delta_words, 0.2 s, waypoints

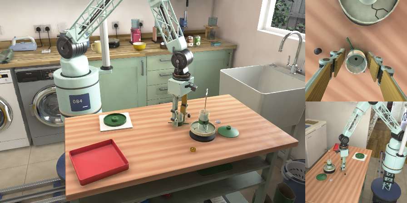R 145 668 1148, 0 100 0, -64 0 -77, 62. Camera 703, 0 44 90, 100 0 0

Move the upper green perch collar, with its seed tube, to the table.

R right 0 tipaway 0 open 8
